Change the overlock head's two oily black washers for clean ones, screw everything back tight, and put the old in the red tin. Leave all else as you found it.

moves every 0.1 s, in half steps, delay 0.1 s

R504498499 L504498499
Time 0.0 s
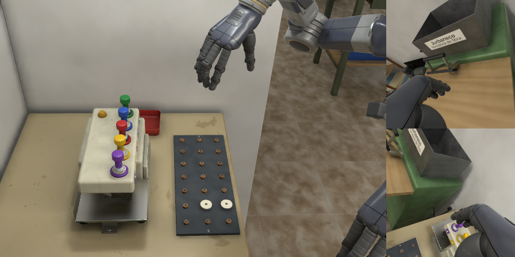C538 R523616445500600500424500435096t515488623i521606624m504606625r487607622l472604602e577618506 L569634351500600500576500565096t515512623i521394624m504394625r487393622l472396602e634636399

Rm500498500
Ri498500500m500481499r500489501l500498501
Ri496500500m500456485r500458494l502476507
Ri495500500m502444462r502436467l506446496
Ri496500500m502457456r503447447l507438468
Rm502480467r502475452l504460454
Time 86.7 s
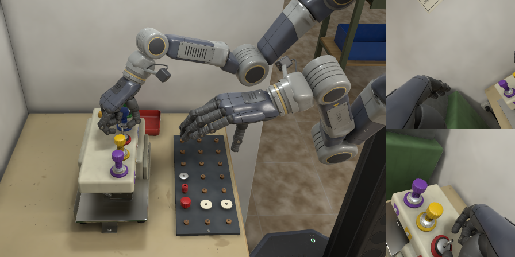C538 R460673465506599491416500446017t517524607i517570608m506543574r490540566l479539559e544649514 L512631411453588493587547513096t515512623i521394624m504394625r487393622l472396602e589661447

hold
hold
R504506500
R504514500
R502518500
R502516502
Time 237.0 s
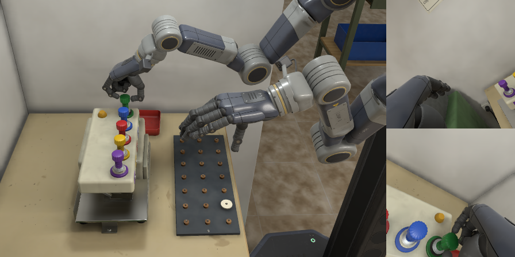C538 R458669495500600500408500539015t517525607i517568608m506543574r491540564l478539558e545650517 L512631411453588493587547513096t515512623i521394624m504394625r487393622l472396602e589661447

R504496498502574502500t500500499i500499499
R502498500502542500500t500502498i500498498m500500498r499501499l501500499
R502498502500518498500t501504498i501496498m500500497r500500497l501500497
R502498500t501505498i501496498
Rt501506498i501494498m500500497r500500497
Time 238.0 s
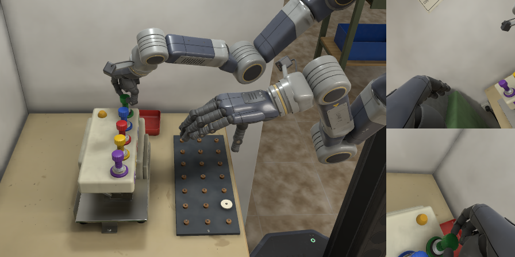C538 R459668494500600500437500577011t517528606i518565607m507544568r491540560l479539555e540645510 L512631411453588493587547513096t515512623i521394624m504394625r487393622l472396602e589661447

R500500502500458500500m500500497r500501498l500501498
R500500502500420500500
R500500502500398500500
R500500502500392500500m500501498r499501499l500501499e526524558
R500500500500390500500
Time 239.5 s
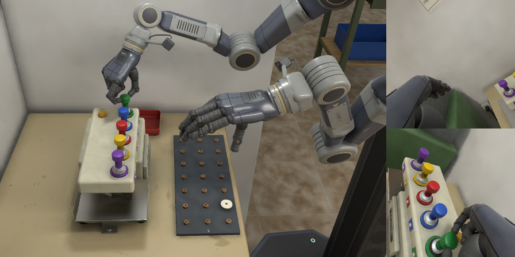C538 R458669494500600500426500433017t518525606i517568608m507545563r490541557l478541552e545650530 L512631411453588493587547513096t515512623i521394624m504394625r487393622l472396602e589661447

R506498500502608502500t499500500m500499507r500500504l500500503
R504498498502610502500t499500500m500498507r500499504l501499503
R502498498500608500500m500499507r500500506l500499502
R502498498500608500500t500505500i500495500m500500505r500500506l501498505
R504498498502610500500r500500504
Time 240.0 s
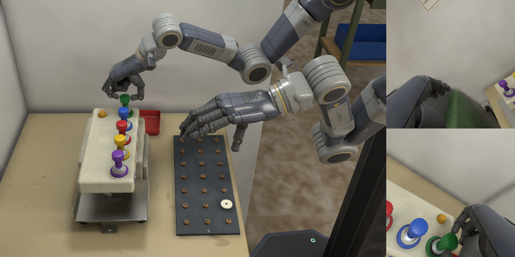C538 R458669495500600499404500529017t517524606i517569608m507543571r490540563l478540555e546651518 L512631411453588493587547513096t515512623i521394624m504394625r487393622l472396602e589661447

R504498498502592500500
R504496500502558500500t500500499i500500499
Rt500502498i500498498m500500498r500500498l500501499
R502498502502492498500t501505498i501496498m500500497r500500497l501500497e497500508
R502500502500458498500
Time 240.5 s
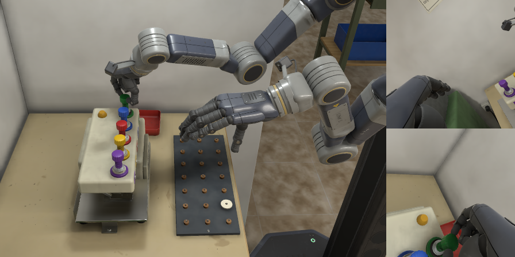C538 R459668494500600501434499575012t517527606i518565607m507544573r490540565l479539559e541646511 L512631411453588493587547513096t515512623i521394624m504394625r487393622l472396602e589661447

R500500502500420500500t501506498i501495498m500500497r500500497l501500497
R500500502500398500500t500506498m500500497r500500497
R500500502500392500500i501494498m500500497l500500498
R500500500500390500500t499506498m500500497r500500497l500500498
R500500500500390500500m500500497l500500498
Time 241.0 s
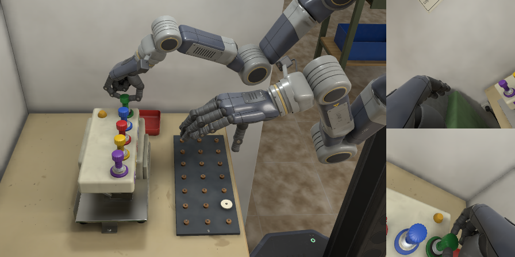C538 R458668494500600501400500502011t518528606i518565607m507544568r490540561l479539555e548653524 L512631411453588493587547513096t515512623i521394624m504394625r487393622l472396602e589661447

R500500500498390500500m500500497r500501497l500501498
R500500500498390500500
R500500500498408500500t500503499i501497499r500500499
R500500502498442500500t500499500i500499500m500500502r500499501l500499501
Rt500498500i500502500m500500502
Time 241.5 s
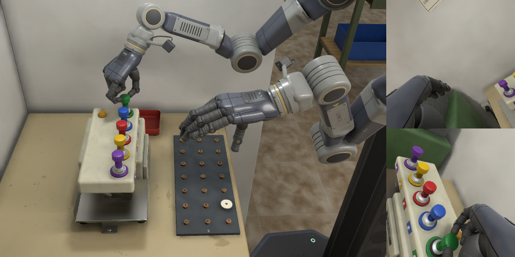C538 R458668494500600500435500424011t518528606i518565607m507544565r491541558l479540553e542647531 L512631411453588493587547513096t515512623i521394624m504394625r487393622l472396602e589661447

R502500500500506500500t499497500i499503500e502500506
R504500500500542500500t499496501i499504500
R506500502500580500500t499497500
R506498500500600500500m500500503r500500503l501500502
R504496498500606500500m500500505
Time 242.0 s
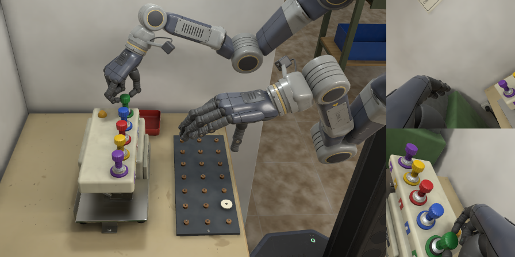C538 R458669495500600500420500441017t518524607i517569607m507544567r491539559l479539554e545650531 L512631411453588493587547513096t515512623i521394624m504394625r487393622l472396602e589661447

R502498498500610500500m500500506l500501504
R502498498502610500500r500500502l500500503
R504498498502610500500t500505500i500495500m500500503r499501504l500500504
R504498498502610500500
R504498498502590500500
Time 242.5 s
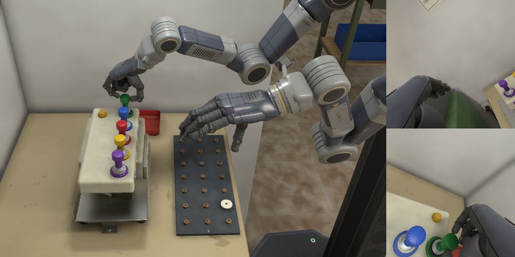C538 R458668494500600500408500539017t517524607i517569607m507543573r491539563l479539558e546651519 L512631411453588493587547513096t515512623i521394624m504394625r487393622l472396602e589661447

R502496498502556500500t500499500i500500499
Rt500501499i500498499m500500499r500500499l500500499
R502498502500494500500t501504498i501496498m500500497r500500497l500500497
R502498502500458500500l501500497
R502498502500420500500t501506498i501494498m500500497r500500497
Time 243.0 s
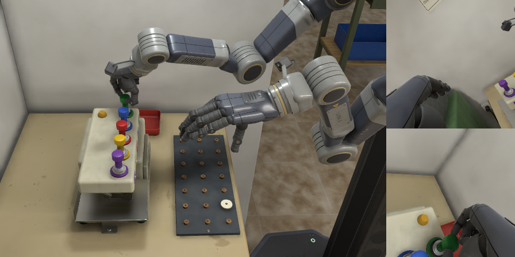C538 R458668494500600500429500571012t517527606i518564607m507543572r490540564l479539558e542647513 L512631411453588493587547513096t515512623i521394624m504394625r487393622l472396602e589661447

R502498502500398500500t500506498m500500497r500500497l501501497e530536560
R502500502500392500500m500500497
R500500502500390500500m500500497r500500497
R500500502500390500500m500500497r500501497l500500498
R500500502498392500500m500500497l500500498
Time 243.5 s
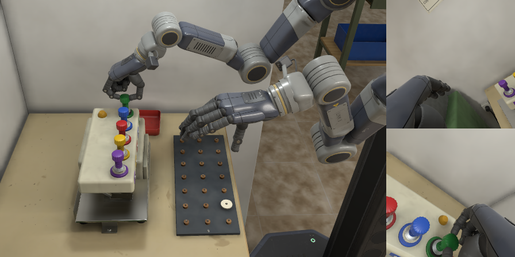C538 R458668494500600501400500491011t519528606i518565607m507543568r490540560l479540555e548653525 L512631411453588493587547513096t515512623i521394624m504394625r487393622l472396602e589661447

R500500500498392500500
R500500502498410500500t499503499i500497499
R500500502498442500500t499500500i500499500m500500502r500499501l500500501
Rt500498500i500501500m500500502
R502498502500508500500t500497500i500503500
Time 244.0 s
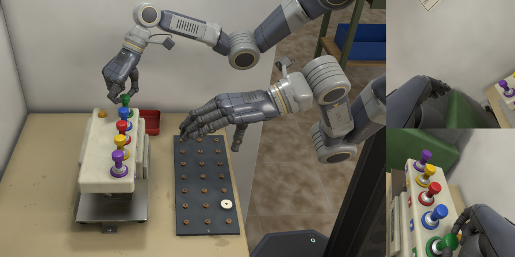C538 R458668494499600500443499418011t519528607i518565607m507543566r490540558l478540553e540646532 L512631411453588493587547513096t515512623i521394624m504394625r487393622l472396602e589661447

R502500502500542498500t499496501i499504500
R504500500500578498500t499497500
R506500500500602500500m500500501r500500502l501500501
R506498498500608500500t499500499i500501500m500500504r500501503l500500503
R504496498500610500500m500500505r500500504
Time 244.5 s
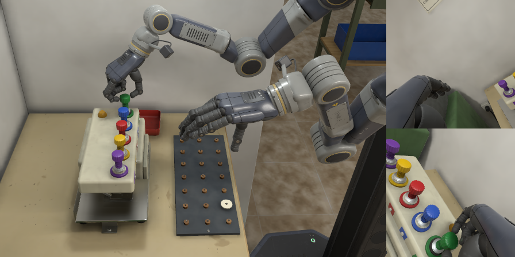C538 R458669495500600500409500458017t518524607i517569607m507543567r490540559l478540554e547652529 L512631411453588493587547513096t515512623i521394624m504394625r487393622l472396602e589661447

R502498498502610500500m500500505r500500504l500500503
R502498498502610500500t500505500i501495500m499500504r500500504l501499503
R502498500502610500500l501499503e460460445
R504498500502590500500m500500501
R504496500502558500500t500500499i499500500
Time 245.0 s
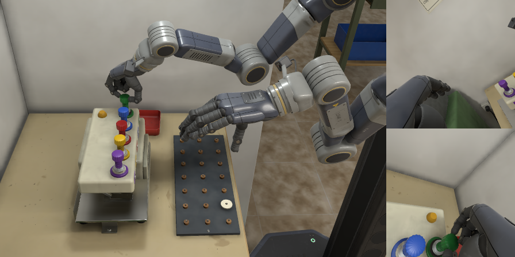C538 R458669494500600500418500557013t517526606i518566608m506543574r490540565l479539559e543649516 L512631411453588493587547513096t515512623i521394624m504394625r487393622l472396602e589661447

R502498500502530500500t501502499i500499499m500500498r500500499l500500499
Rt501504498i501496498m500500497r500500497l501500497
Rt501505498i501496498m500500497
Rt501507498i501494498m500500497r500500497
Rm500500497r500500497l501500497
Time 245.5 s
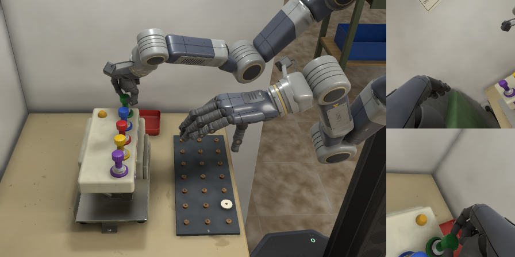C538 R459668494499600501437499578011t517527606i518565607m506543572r490540564l479539557e540645511 L512631411453588493587547513096t515512623i521394624m504394625r487393622l472396602e589661447

R502498500500494500500m500500497
R502498500500484500500m500500497r500500497
R500500502498456498500m500500497r500500497l500500498
R498500502498420498500m500500497l500500498
R500500502500398500500
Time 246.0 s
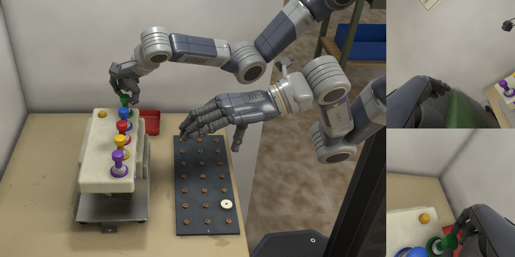C538 R459668494500600500425500566011t518528606i518565607m506543567r491540560l480539554e542647514 L512631411453588493587547513096t515512623i521394624m504394625r487393622l472396602e589661447

R500500500500392502500m500500497r499501498l500501499
R500500500500392500500
R500500500500390500500
R500500500498390500500t499505498m500501499r500501499l500501499
R500500498498392500500
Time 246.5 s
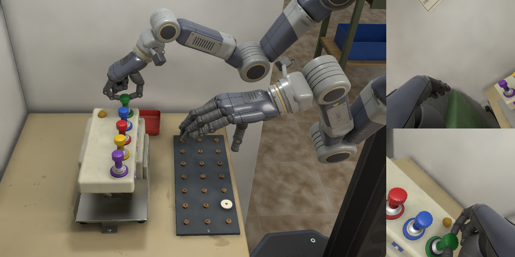C538 R458668494500600501404500471010t518528606i518565607m506543563r490541557l479540552e547653527 L512631411453588493587547513096t515512623i521394624m504394625r487393622l472396602e589661447

R502498500498410500500t499503499i500497499
R502498500498442500500t501500500i500500501m500499501r500499500l500499501
Rt500498500i500501500
R502498500500508500500t499497500i500503500e502498506
R504500500500542498500t499496500i500504499
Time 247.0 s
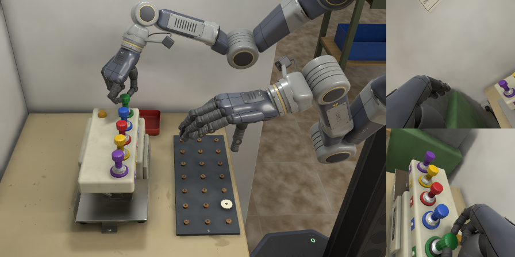C538 R458668494499600499443499418012t519528607i518566608m506543564r490540557l478540552e540646532 L512631411453588493587547513096t515512623i521394624m504394625r487393622l472396602e589661447

R504500502500578498500t499497500
R506500500500600500500m500500503r500500503l501500502
R504498498502608500500m500500506r500500504l501499503
R504498498502610500500t499500500m500500506r500500507l501499505
R504498498502610500500i499501501m500500506
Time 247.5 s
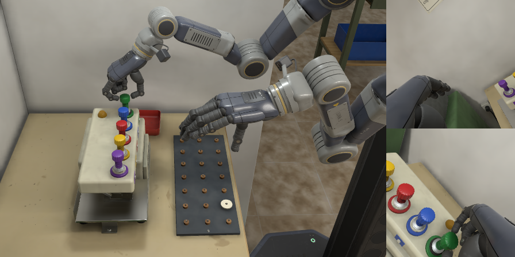C538 R458668495500600500401500487017t518524607i518569607m506543568r490540560l479539555e548653525 L512631411453588493587547513096t515512623i521394624m504394625r487393622l472396602e589661447

R502498498502610502500t500505500i500496501m500501505r500500505l500500504
R502498500502610502500
R504498500502590500500i500495500
R504496498502558500500t500500499i500499499m500500501
Rt500502498i500498498m500500499r500501498l500501499
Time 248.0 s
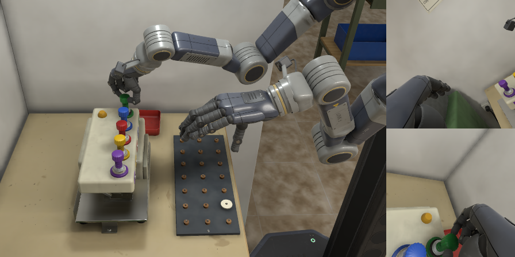C538 R459668494499600500427499569013t517526607i517566608m506544574r490540566l479539559e542647513 L512631411453588493587547513096t515512623i521394624m504394625r487393622l472396602e589661447

R502498502500494500500t501504498i501496498m500500497r500500497l501500497
R502498502500464498500t500504499i500497499
R500498502500436498500m500500497r500500497l501501497
R500498502500420500500m500500497r500500497l500500498e526532550
R502500502500414500500m500500497l500500498
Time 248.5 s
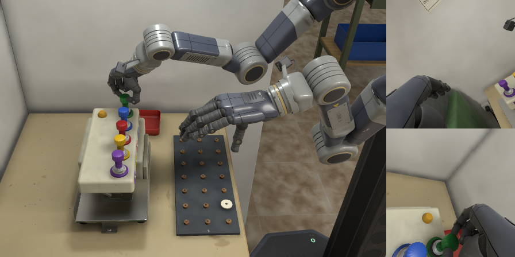C538 R458668494500600500413500549012t518527606i518565607m506544570r490540562l479540556e545650518 L512631411453588493587547513096t515512623i521394624m504394625r487393622l472396602e589661447

R500500502500428500500t500501499i500499499m500500499r500500499
R500498502500452502500t500499500i500499500m500500502r500500502l500500501
Rt500498500i500501500r500500502
R502498502498506500500t499496501i500503500
R502500500498536498500
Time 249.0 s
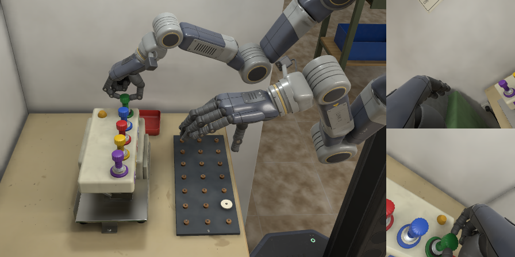C538 R458668494499600501400499507013t518526606i517566607m506544570r491540562l479539556e548653523 L512631411453588493587547513096t515512623i521394624m504394625r487393622l472396602e589661447

R504500500500564498500t499498500
R504498498500580500500t500502499i500499500m500500504r499500503l500500504
R504498498502584500500t500505498i500497499m500500502r499500502l500500503
R504498498502572500500t500505500i500497501m500500503r500500503l500500503
R502498500500548502500t500502500i500499500m500500501
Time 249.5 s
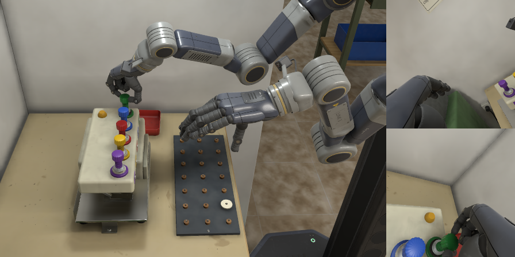C538 R459668494500600501425500566013t517526606i518566607m506544573r490540565l478539559e542646512 L512631411453588493587547513096t515512623i521394624m504394625r487393622l472396602e589661447

Rt500503499i500498499m500500499r500501499l501500499
R502498502500494500500t501505498i501496498m500500497r500500497l501500497
R502498502500468498500
R500500502500444500500t501506498i501495499m500500497r500500497l501500497
R500498502500428500500t500506498m500500497r500500497e523528546
